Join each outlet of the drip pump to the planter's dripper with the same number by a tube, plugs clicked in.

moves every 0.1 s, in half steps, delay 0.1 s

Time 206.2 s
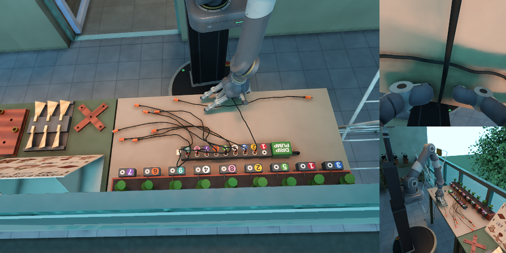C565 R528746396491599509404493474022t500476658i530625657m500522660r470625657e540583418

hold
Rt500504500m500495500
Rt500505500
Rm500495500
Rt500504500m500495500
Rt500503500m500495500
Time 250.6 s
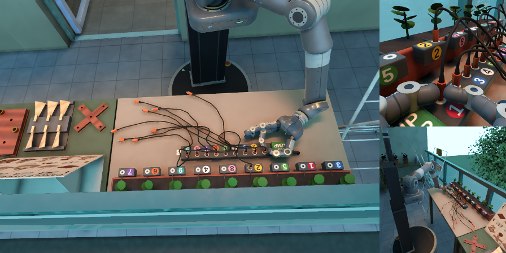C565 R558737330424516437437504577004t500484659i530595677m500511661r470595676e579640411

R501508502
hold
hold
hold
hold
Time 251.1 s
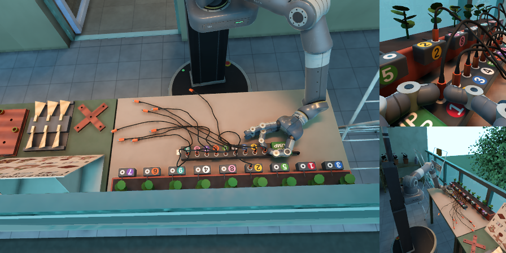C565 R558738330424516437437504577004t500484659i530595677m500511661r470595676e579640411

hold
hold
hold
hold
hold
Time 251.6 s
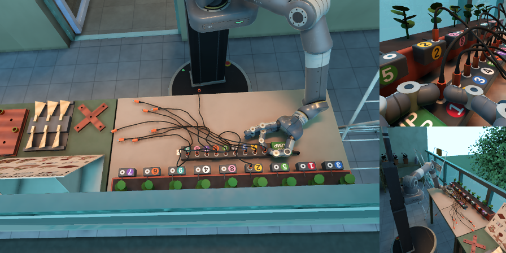C565 R558738330424516437437504577004t500484659i530595677m500511661r470595676e579640411

hold
hold
hold
hold
hold
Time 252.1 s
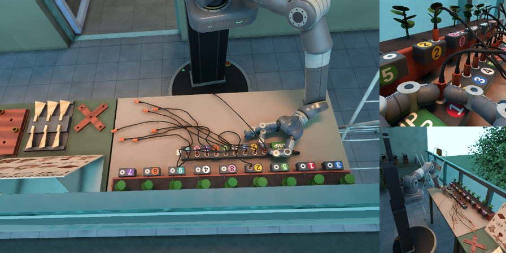C565 R558738330424516437437504577004t500484659i530595677m500511661r470595676e579640411

hold
hold
hold
hold
hold
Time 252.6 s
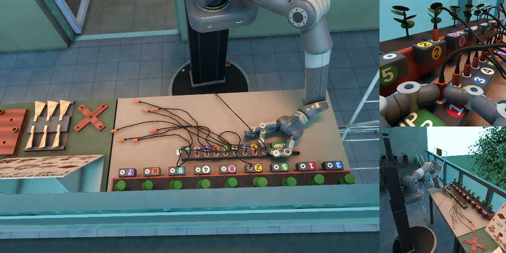C565 R558738330424516437437504577004t500484659i530595677m500511661r470595676e579640411

hold
hold
hold
hold
hold
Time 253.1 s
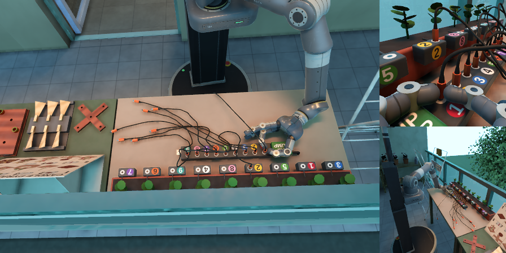C565 R558738330424516437437504577004t500484659i530595677m500511661r470595676e579640411

hold
hold
hold
hold
hold
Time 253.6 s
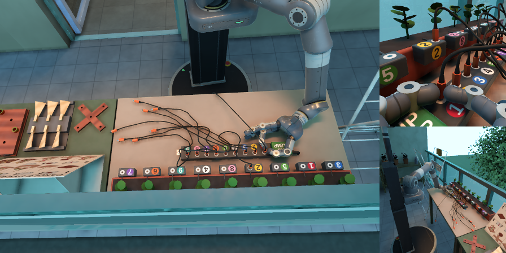C565 R558738330424516437437504577004t500484659i530595677m500511661r470595676e579640411

hold
hold
hold
hold
R498508501
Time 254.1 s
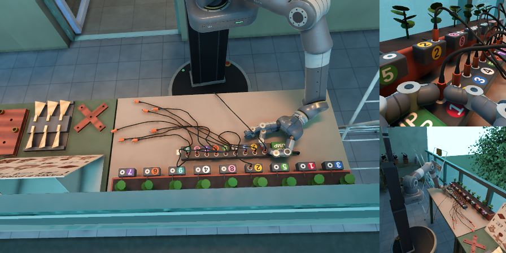C565 R558738330424516437437504577004t500484659i530595677m500511661r470595676e579640411

R498508499499500498500
hold
R500510500
hold
R500510500
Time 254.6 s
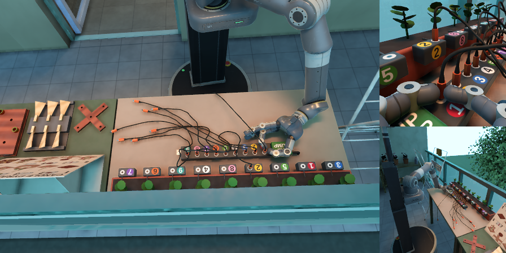C565 R558738330424517437437506577004t500484659i530595677m500511661r470595676e579640411

hold
hold
R500504500t500514491m500479487
R501500498t500505497m500492496
R500500494t500499500m500501500
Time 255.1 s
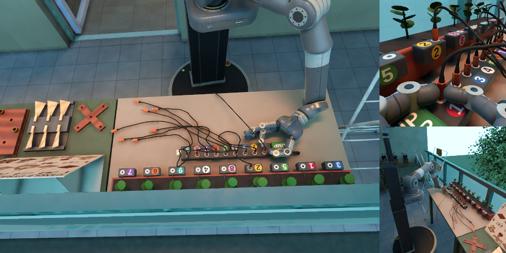C565 R558738330424517437437506577004t500484659i530595677m500511661r470595676e579640411

R500498492t500497500m500502500
R499494490507500502500t500495500m500503499
R498486492513500501500t500494500m500504499
R494482493510500499500t500495500i500515492m500506499r500514493
R493486496t500499500i500517491r500517491
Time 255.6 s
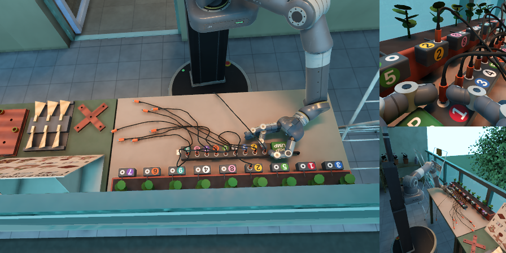C565 R558736329424520438437501577011t500481658i530595677m500515661r470595676e578637410

R495494497i500517490m500504499r500520488
Ri500514490m500500499r500517488
Rt500501500i500511492m500499500r500513490
Ri500511491m500498500r500509493
Rt500502500m500501500r500505496
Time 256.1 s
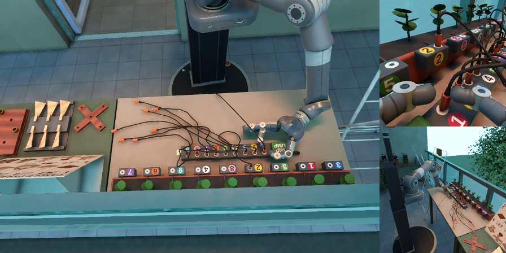C565 R557734328424521438437500577017t500479658i530617663m500519660r470620661e576635409

R498500501t500505500m500501500
R496500501i500502498
R495498503t500504500
R495498503t500504500
R497500503
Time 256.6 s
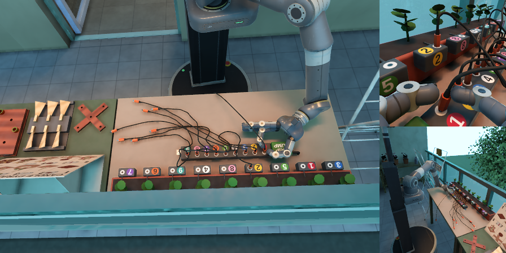C565 R557734328424521438437500577013t500483658i530624658m500520660r470625657e576634409

R497502503500502500500t500503500
Rt500503500
Rt500499500m500499500
R500500500t500503497i500497503m500491496r500498502
R504502499t500509493i500493506m500482490r500494505
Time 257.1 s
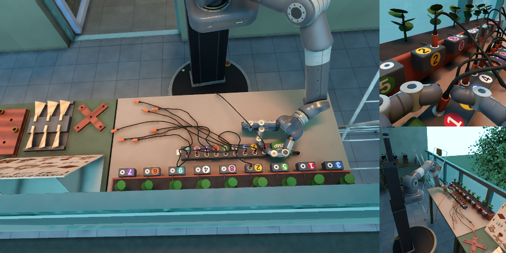C565 R556734329424521439437500578009t500487658i530624657m500520660r470625657e576634409

R504504499t500514490m500476485r500492506
R502506499t500511494i500492506m500483491r500492506
R498512501t500511494i500492506m500483491r500492506
R496516501t500513493i500492506m500480489r500492505
R494518502t500514492i500492505m500478487r500492505
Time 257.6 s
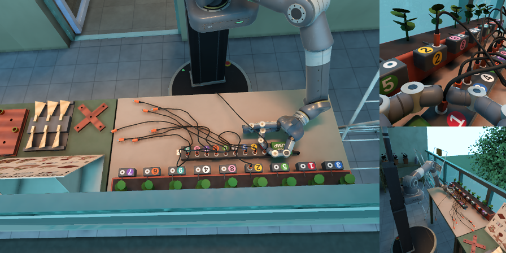C565 R557735329424521438437500578001t500489656i530615665m500513657r470615664e577636409

R495524503i500492505r500492505
R495530503i500492505r500492505
R495534505t500515492i500492505r500492505
R496532507i500493504r500492504
Ri500496502r500493504
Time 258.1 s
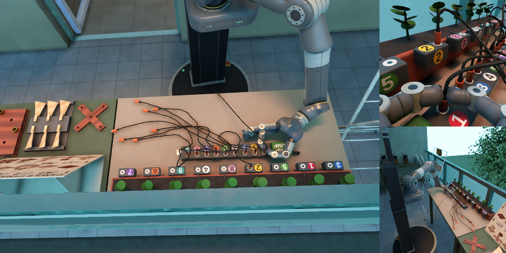C565 R556736328424520438437501578001t500489656i530603673m500513657r470603672e577637409

hold
Ri500498501r500496502
hold
hold
R498524509e501516498
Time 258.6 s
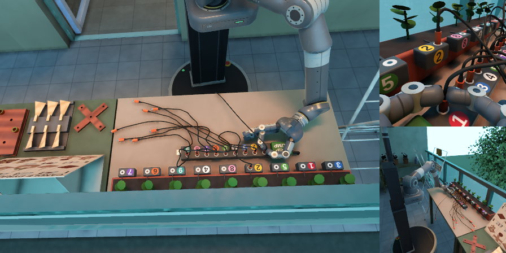C565 R556736328424521438437501578000t500489656i530598675m500513657r470594677e576637409

R498516507e499510496
R499508502
R498500501
R498498501
hold
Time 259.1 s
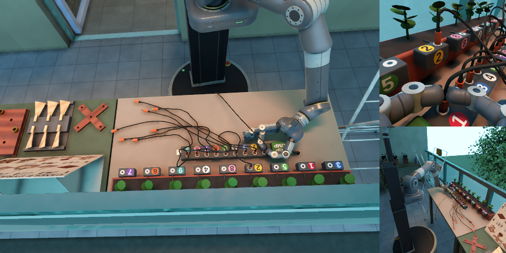C565 R556736328424522439437500578000t500490656i530598675m500513657r470594677e576636408

hold
R500502500i500500499m500478487r500501499
R500504500t500506496i500509495m500486493r500511494
Rt500493501i500520487m500500499r500517491
Rt500486503i500521486m500508502r500523486
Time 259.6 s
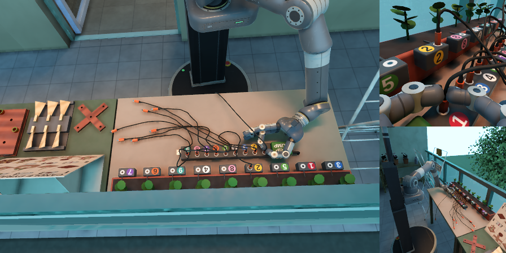C565 R556736328424521439437500578001t500489656i530602673m500513658r470600674e576636408

Rt500486503i500516489m500510503r500519487
Rt500489501i500511491m500510503r500514489
Rt500496499m500504501r500508493
Rt500499499m500501500
R502500501i500505496m500499500
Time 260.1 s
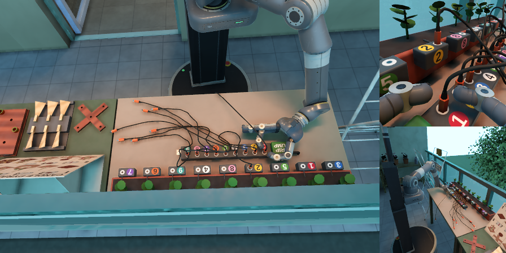C565 R556736328424521439437500578024t500475658i530620661m500523660r470623658e576637408

R505496505i500505496
R511492510m500499500
R516490512i500503497
R523484517501498498500
R530478521502494493500
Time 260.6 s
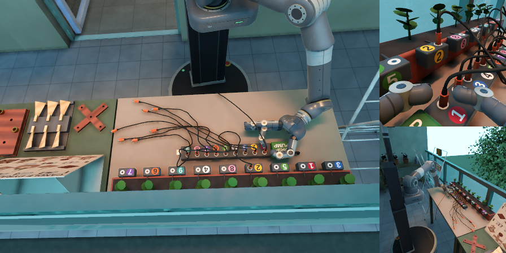C565 R559734330424521438437500578023t500475658i530624658m500522660r470624657e577635410

R540472525504490484500
R546470527509486477500i500501499
R547470529511484472500
R544470534511484470500i500501499e462414512
R544474540511484470500
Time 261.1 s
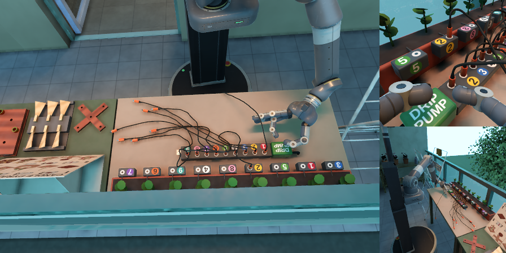C565 R572727337438539432428508569023t500475658i530624657m500522660r470624657e575618415

R538478544511482470500
R535480549511482470500
R532482552511484472500
R530486550511484472500
R527488547509484473500
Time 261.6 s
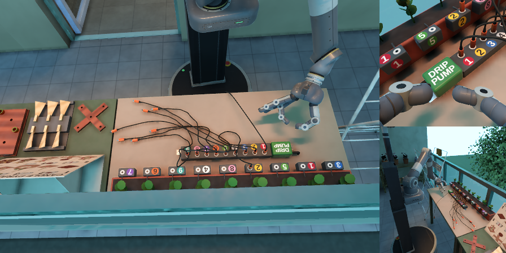C565 R583722350464560428422523558023t500475658i530625656m500522660r470624657e564596420

R521490542507488480500i500500501
R517492533506492490500
R511496520503496497500
R506498509501500498500
hold
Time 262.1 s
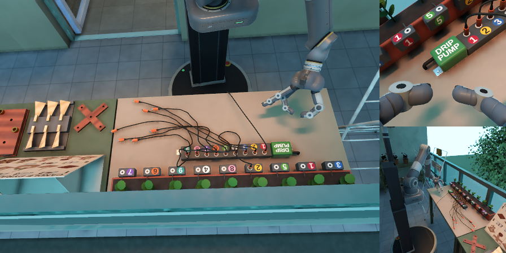C565 R588720360479567429421531553023t500475658i530624657m500522660r470624657e557587425

R500500500
hold
hold
hold
hold
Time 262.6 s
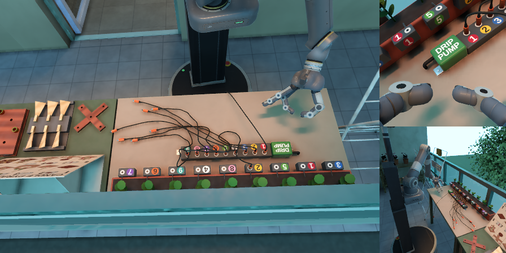C565 R588720360479567429421531553023t500475658i530624658m500522660r470624657e557587426

hold
hold
hold
hold
hold
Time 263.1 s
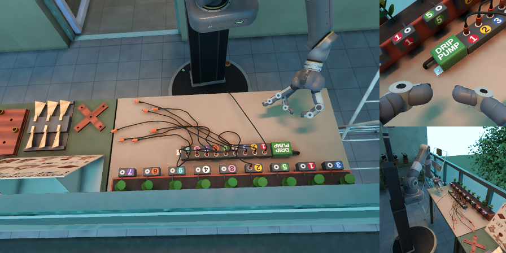C565 R588720360479567429421531553023t500475658i530624658m500522660r470624657e557587426

hold
hold
hold
hold
hold
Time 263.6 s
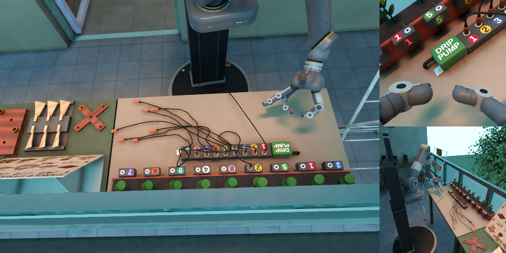C565 R588720360479567429421531553023t500475658i530624658m500522660r470624657e557587426

hold
hold
hold
R491498506502498499500
R481498515504494499500
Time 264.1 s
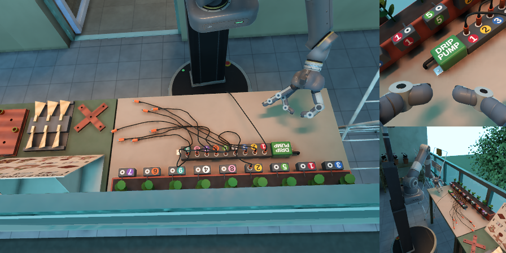C565 R588720360479567429421531553023t500475658i530624658m500522660r470624657e557587426

R471496522505490497500
R464492528507488496500
R452492537513482495500e439458514
R447490541517474494500
R457490526517470494500
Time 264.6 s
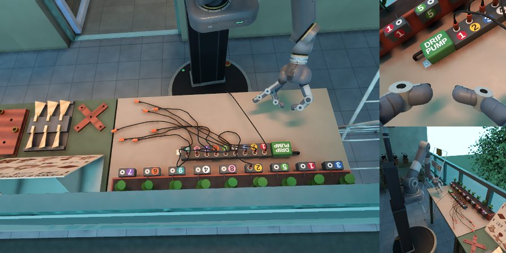C565 R578718368491574433416530545023t500475658i530624658m500522660r470624657e548579429

R473492509517470494500
R480492495519470495500
R476490488518468497500
R463490491518468499500
R452494498519468501500
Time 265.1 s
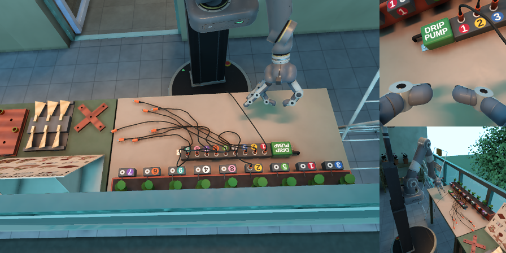C565 R571716369512584446407528523023t500475658i530624658m500522660r470624657e530570433

R444498506517468504500
R435502513519468508500
R432508518519470510500
R432516524520472511500
R435524527521474515500
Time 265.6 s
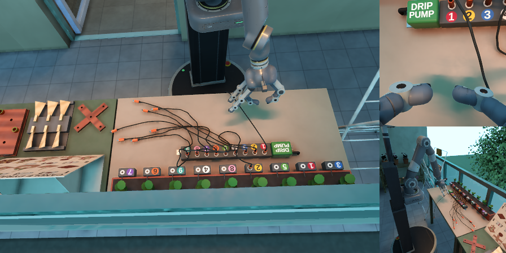C565 R554717373520592467402520498023t500475658i530624658m500522660r470624657e518566437

R442530532519476518500
R448536538520478520500
R452540546520478522500
R456542555523480523500
R462542560523482523500
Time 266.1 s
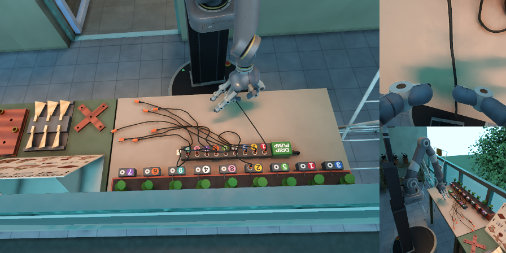C565 R538726385508599489403505477023t500475658i530624658m500522660r470625657e525568435

R466544552523482523500
R471546541521484524500
R480548526515490517500
R487550514508494508500
R491542504503498503500
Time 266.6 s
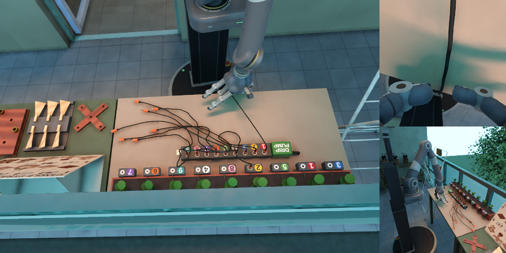C565 R530739397491599506407494464023t500475658i530624658m500522660r470624657e540576428

R498532501
R502522501
R500514500500500500500
R500506500
hold
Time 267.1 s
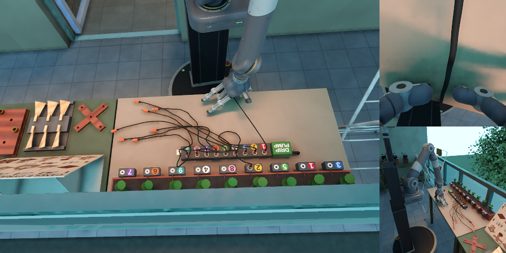C565 R529746397490599507407493463023t500475658i530624658m500522660r470625657e543583420

hold
hold
Rt500504500m500495500
Rt500505500
Rm500495500
Rt500504500m500495500
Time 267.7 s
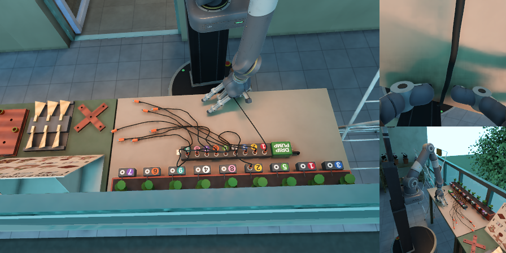C565 R529746397490599507407493463018t500478658i530624658m500519660r470625657e543583420

Rt500503500m500495500
Rt500503500m500495500
Rt500504500m500495500
Rt500504500m500495500
Rt500504500m500495500
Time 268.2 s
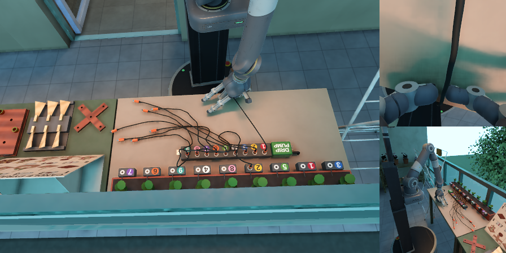C565 R529746397490599507407493463006t500482658i530624658m500512660r470625657e543583420

Rt500504500m500496500
Rt500505500
Rt500505500
Rt500500499m500498499
Rt500504497i500499501m500491495r500497503
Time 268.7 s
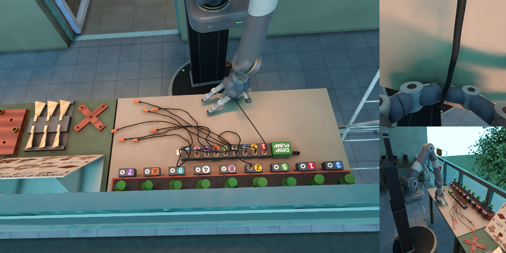C565 R529746397490599507407493463000t500488659i530624658m500508661r470625657e543583420

Rt500510493i500496503m500481488r500495505
Rt500516489i500493506m500474481r500493506
Rt500516489i500492507m500474481r500492506
R500494500i500492506r500492506
R499486498i500491506r500492506
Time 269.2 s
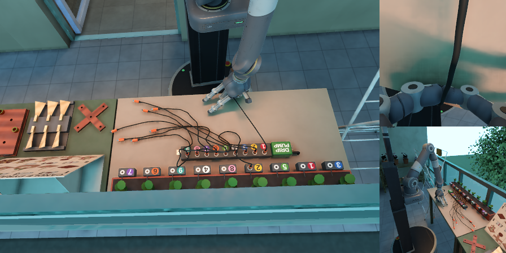C565 R529746397490599507407493463000t500489657i530618663m500505659r470617663e543583420

R499478496i500494504r500492505
R501472496r500492505
R500458494r500492505
R500444492r500492505
R501432489r500492504
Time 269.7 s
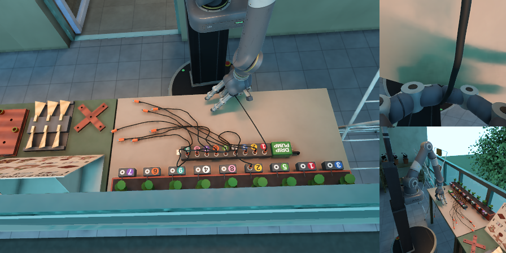C565 R529739396490599507407493463000t500489657i530604673m500505659r470606671e542578426

R502424485
R506422482r500496502
R509422479502504501500r500496502
R510426475505514505500i500504498
R511430472508524506500
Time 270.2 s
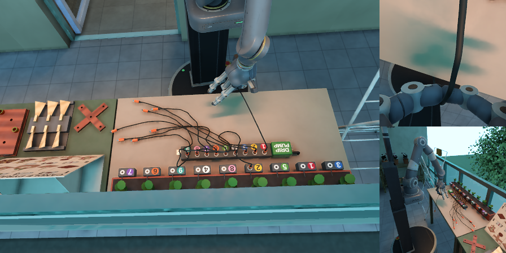C565 R530720392490599507407493464000t500489657i530604673m500505659r470598675e536567442

R514438474510530508500r500499500
R514444474511532510500
R516448473509534510500i500499500
R515448471507534511500
R517450471507534511500i500498501
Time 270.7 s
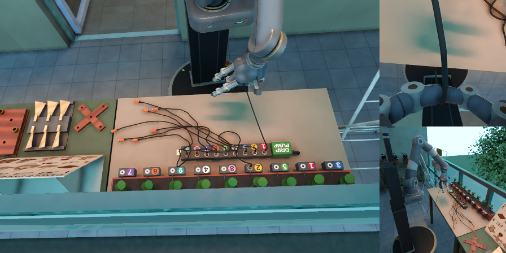C565 R534700385486597518401488491000t500489657i530607671m500505659r470594676e537566445

R521450470507536511500i500495503
R527452470505536511500i500494503
R532456473504534509500i500496502
R541462473503534510500i500497501
R547468473501534510500i500497501
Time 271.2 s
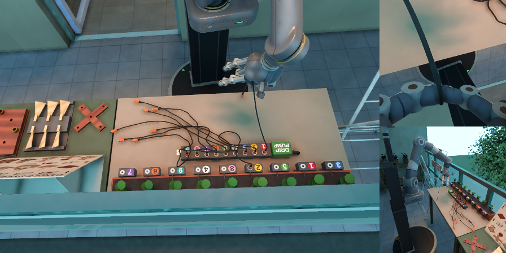C565 R539687378485595527404479520000t500489657i530601674m500505659r470595676e542569442

R554474478500536508500i500497501
R558480483498536507500i500496502
R561490486495534505500i500497501
R563496488495534505500
R563500490495534503500
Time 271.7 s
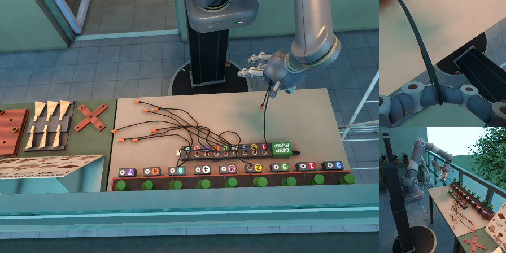C565 R556679371487594531421472554000t500489657i530596676m500505659r470595676e550574439

R562500490493534504500
R562502492492536502500
R564504492490536501500
R562508492489534499500
R560512493489534499500
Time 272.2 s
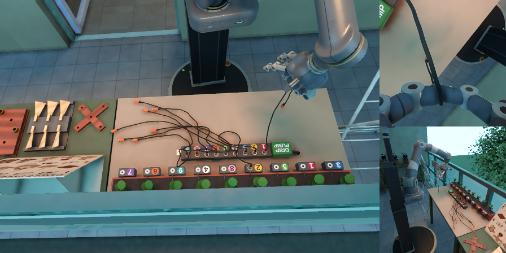C565 R574680369494596528445474579000t500489657i530595676m500505659r470595676e558578440

R554522494489534497500
R548534494489534497500
R531544498488534495500
R513554501488534495500
R494558502488534493500
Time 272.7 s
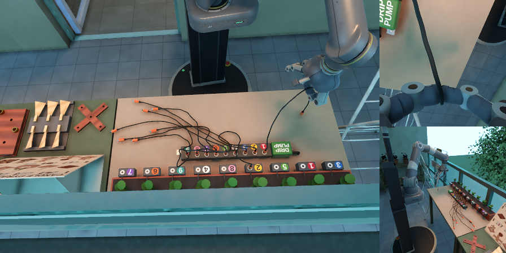C565 R588688367504598518474483595000t500489657i530595676m500505659r470595676e565581443

R482558503488532493500
R470562504490530492500
R464564503490524494500
R455566501493514496500
R451564502
